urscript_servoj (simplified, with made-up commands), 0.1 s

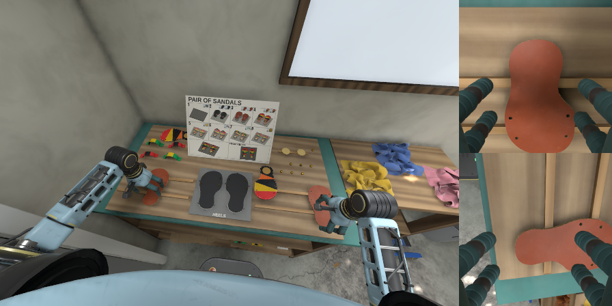R joints -21 16 11 127 20 -98 1, 340 -317 954, 17 1 -99, 99 0 17, 73, tips 19 -45 131, 19 45 131, -19 45 131, -19 -45 131. L joints -4 46 -7 102 44 -89 -77, 384 379 920, 0 0 -100, 2 100 0, 79, tips 19 48 131, 19 -48 131, -19 -48 131, -19 48 131. Torso joints 874. Base. Head 6 53. Camera 126 9 1566, 60 7 -80, 11 -99 0
right: servoj([-0.3613, 0.2801, 0.1900, 2.2093, 0.3518, -1.7038, 0.0259])
right: rq_move(87)
right: set_thumb([0.019, -0.045, 0.131])
right: set_index([0.019, 0.045, 0.131])
right: set_middle([-0.019, 0.045, 0.131])
right: set_ring([-0.019, -0.045, 0.131])
left: servoj([-0.0778, 0.7990, -0.1249, 1.7799, 0.7741, -1.5498, -1.3522])
left: rq_move(74)
left: set_thumb([0.019, 0.048, 0.131])
left: set_index([0.019, -0.048, 0.131])
left: set_middle([-0.019, -0.048, 0.131])
left: set_ring([-0.019, 0.048, 0.131])
set_torso([0.874])
set_base([0.000, 0.000, 0.0000])
set_head([0.1110, 0.9265])

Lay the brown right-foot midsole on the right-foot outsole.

right: rq_move(86)
right: set_thumb([0.018, -0.045, 0.131])
right: set_ring([-0.019, -0.046, 0.131])
left: servoj([-0.0791, 0.7684, -0.1362, 1.7413, 0.7428, -1.5200, -1.3721])
set_base([0.000, 0.000, 0.0002])
